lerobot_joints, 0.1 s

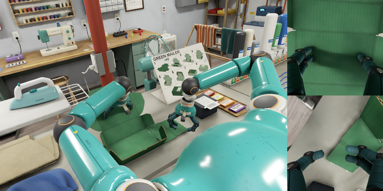R joints 99 85 -77 131 85 -72 33, 423 -222 45, 13 8 -99, 78 61 15, 46, tips 0 -33 134, 12 30 130, -12 29 130. L joints 114 33 -74 76 63 -77 -23, 670 -25 115, 52 -5 -85, 8 100 -1, 110, tips 0 64 146, 12 -63 147, -12 -63 147. Torso joints 395. Base. Camera -115 323 674, 73 -47 -49, -59 -80 -9
{"right_j1.pos": 99.2, "right_j2.pos": 85.2, "right_j3.pos": -76.9, "right_j4.pos": 131.3, "right_j5.pos": 85.2, "right_j6.pos": -71.7, "right_j7.pos": 32.5, "right_grip.pos": 36, "right_thumb_x.pos": 0.0, "right_thumb_y.pos": -33.3, "right_thumb_z.pos": 133.7, "right_index_x.pos": 11.5, "right_index_y.pos": 29.9, "right_index_z.pos": 130.1, "right_middle_x.pos": -11.5, "right_middle_y.pos": 29.4, "right_middle_z.pos": 129.7, "left_j1.pos": 113.5, "left_j2.pos": 32.7, "left_j3.pos": -74.0, "left_j4.pos": 75.8, "left_j5.pos": 62.9, "left_j6.pos": -76.6, "left_j7.pos": -23.3, "left_grip.pos": 87, "left_thumb_x.pos": 0.0, "left_thumb_y.pos": 63.8, "left_thumb_z.pos": 145.6, "left_index_x.pos": 11.5, "left_index_y.pos": -63.3, "left_index_z.pos": 146.5, "left_middle_x.pos": -11.5, "left_middle_y.pos": -62.9, "left_middle_z.pos": 146.7, "t1.pos": 395.3, "forward.pos": 0.0, "left.pos": 0.0, "turn_left.pos": 0.0}

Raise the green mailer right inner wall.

{"right_j1.pos": 98.1, "right_j2.pos": 86.4, "right_j3.pos": -76.7, "right_j4.pos": 132.2, "right_j5.pos": 83.4, "right_j6.pos": -69.5, "right_j7.pos": 33.6, "right_grip.pos": 36, "right_thumb_x.pos": 0.0, "right_thumb_y.pos": -34.3, "right_thumb_z.pos": 131.7, "right_index_x.pos": 11.5, "right_index_y.pos": 30.9, "right_index_z.pos": 131.1, "right_middle_x.pos": -11.5, "right_middle_y.pos": 31.4, "right_middle_z.pos": 130.7, "left_j1.pos": 113.5, "left_j2.pos": 32.6, "left_j3.pos": -74.0, "left_j4.pos": 75.9, "left_j5.pos": 62.8, "left_j6.pos": -76.5, "left_j7.pos": -23.2, "left_grip.pos": 87, "left_thumb_x.pos": 0.0, "left_thumb_y.pos": 63.9, "left_thumb_z.pos": 145.6, "left_index_x.pos": 11.5, "left_index_y.pos": -63.7, "left_index_z.pos": 146.5, "left_middle_x.pos": -11.5, "left_middle_y.pos": -63.2, "left_middle_z.pos": 146.7, "t1.pos": 395.3, "forward.pos": 0.0, "left.pos": 0.0, "turn_left.pos": 0.0}
